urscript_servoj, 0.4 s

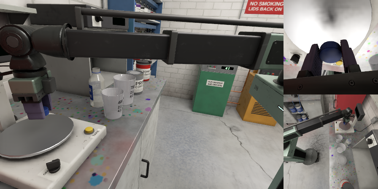R joints -25 217 217 0 -90 0, 806 349 124, -1 0 -100, 42 -91 0, 37. Torso joints 737. Base. Camera 441 618 343, 25 -88 -40, -95 -29 5
servoj([-0.4325, 0.217, 0.217, -0.0009, -1.5773, 0.0004])
rq_move(156)
set_torso([0.737])
set_base([0.000, 0.000, 0.0000])

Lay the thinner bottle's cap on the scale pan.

rq_move(255)
set_torso([0.689])
